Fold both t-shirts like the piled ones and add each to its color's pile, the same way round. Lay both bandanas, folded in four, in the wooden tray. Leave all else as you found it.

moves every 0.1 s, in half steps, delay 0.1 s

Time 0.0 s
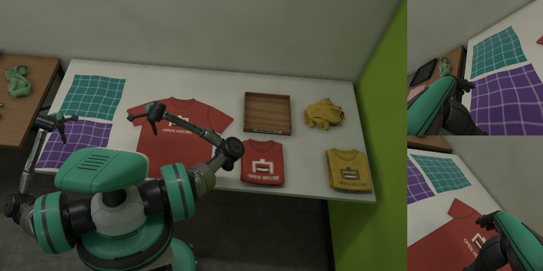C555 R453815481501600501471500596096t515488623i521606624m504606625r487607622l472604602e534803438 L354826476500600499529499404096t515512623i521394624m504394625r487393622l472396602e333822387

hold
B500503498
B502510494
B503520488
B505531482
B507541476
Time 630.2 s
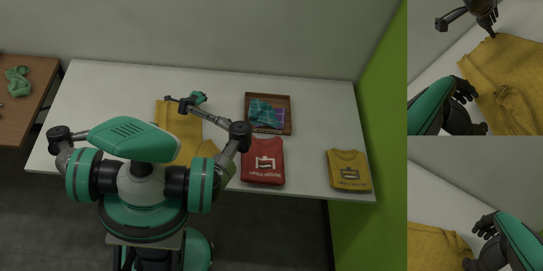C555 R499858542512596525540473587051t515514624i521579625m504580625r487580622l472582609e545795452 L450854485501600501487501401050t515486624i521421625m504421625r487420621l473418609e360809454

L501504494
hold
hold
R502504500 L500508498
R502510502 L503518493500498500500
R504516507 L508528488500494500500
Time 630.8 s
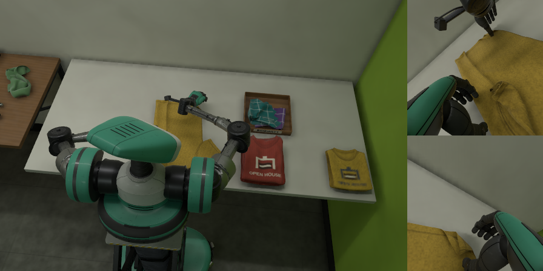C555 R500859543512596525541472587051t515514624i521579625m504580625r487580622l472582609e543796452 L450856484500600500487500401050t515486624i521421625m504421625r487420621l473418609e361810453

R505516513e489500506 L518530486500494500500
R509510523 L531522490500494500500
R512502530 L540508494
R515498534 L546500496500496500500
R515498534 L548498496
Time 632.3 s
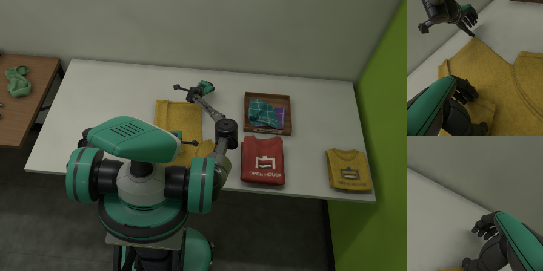C555 R510862564512596525541473587051t515514624i521579625m504580625r487580622l472582609e530798457 L480862480500600500497500400050t515486624i521421625m504421625r487420621l473418609e394820461

R502490508500498500500 L545488499500494500500e550494504
R501484506498498500500 L541478500502490500500e550490504
R501478506498496500500 L539474500502488498500e549488502
R499478504496496501500 L541476500500488498500
R498476500496494503500 L543480501500490500500
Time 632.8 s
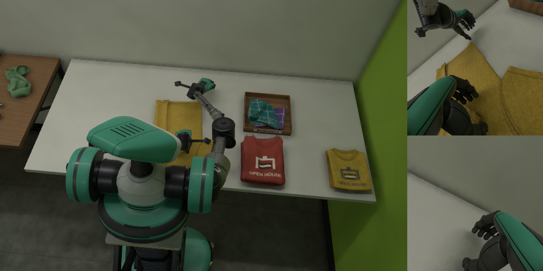C555 R510859567511597524540474588051t515514624i521579625m504580625r487580622l472582609e528797458 L491858480500600500504500400050t515486624i521421625m504421625r487420621l473418609e407819461

R497480495495492503500 L545486501500490500500e553480501
R495482487493490504500 L545490501500490500500e552470505
R487484478491488504500e527482494 L547492500500490500500e552464505
R486486470491486504500 L545494499500492500500e549464502
R482484465490484502500 L543494499500492500500e547462500
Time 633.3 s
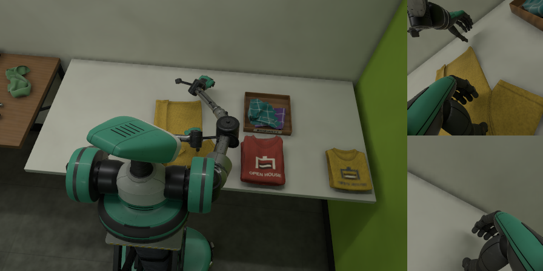C555 R509855565507598519534480592051t515514624i521579625m504580625r487580622l472582609e533794457 L502855480500600500513500401050t515486624i521421625m504421625r487420621l473418609e420813461

R481488459488484502500 L541494500500494500500e542466497
R480488461488484502500 L537494500502494500500e539476492
R482490465489484504500 L531496500502496498500e532488489
R483494469490486502500 L526500499500496498500
R487496476492490502500 L520500498
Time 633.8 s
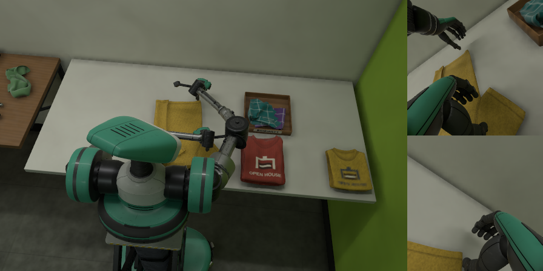C555 R504852555503599511521489597051t515514624i521579625m504580625r487580622l472582609e541791454 L512854480500600500519500402050t515486624i521421625m504421625r487420621l473418609e431806460

R490496482494494501500 L512500500500498500500
L506498501
hold
hold
hold
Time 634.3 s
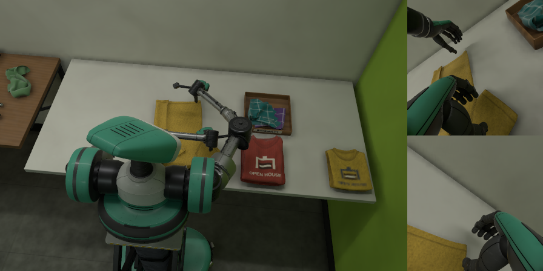C555 R502851551501600507517493598051t515514624i521579625m504580625r487580622l472582609e544790453 L515854480500600500520500402050t515486624i521421625m504421625r487420621l473418609e435806458

R501508494498494500500 L502506500500498500500
R501516487498490500500 L504512499500496500500
R502526481496484501500 L508520500500494500500
R501532477494480501500 L511524502502492500500
R503532477494480501500 L511524502502490500500
R501528477496482499500 L511520502502492500500
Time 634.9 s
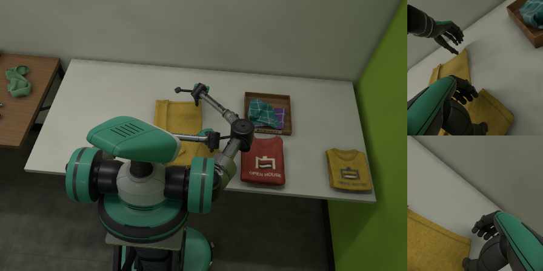C555 R502856548500600504507496600051t515514624i521579625m504580625r487580622l472582609e547792451 L516858481500600500524500403050t515486624i521421625m504421625r487420621l473418609e437807456

R501522484496486499500 L508516500500494500500
R500516488496490501500 L504512499
L502506500500498500500
R502502498500498500500
hold
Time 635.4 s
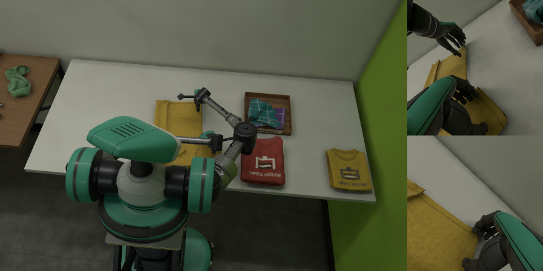C555 R503861544500600501496499600051t515514624i521579625m504580625r487580622l472582609e549794450 L518861481500600501529501404050t515486624i521421625m504421625r487420621l473418609e440808454

hold
R498502498 L498502500
R498506498 L498506500
R500510500 L500510500
R500512500 L500512500
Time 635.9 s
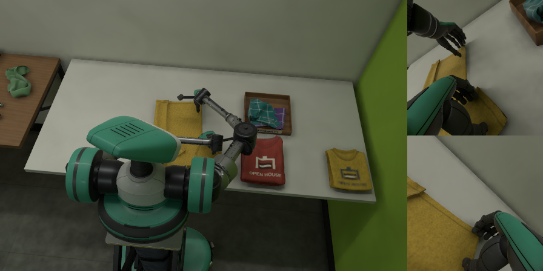C555 R503862543500600501495499600051t515514624i521579625m504580625r487580622l472582609e549794449 L518862481500600501529501404050t515486624i521421625m504421625r487420621l473418609e440808454

R500512500 L500512500
R500510500 L500512500
R500508500 L500508500
R500506500 L500506498
R500504500 Li500499501
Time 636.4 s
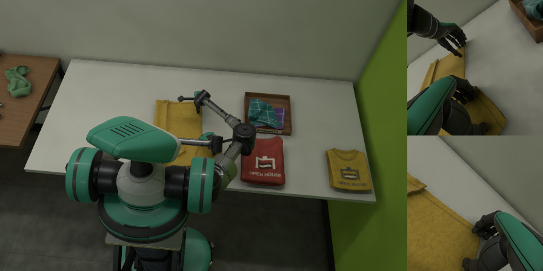C555 R503865543500600501495499600051t515514624i521579625m504580625r487580622l472582609e549796449 L518864481500600501529501404050t515486624i521421625m504421625r487420621l473418609e440809453

L500508500
Lm500500501
Lt501500501
Li500499500
L500508500
hold
R500504502 Li500499500
R500506502e498494502
Rt501500500
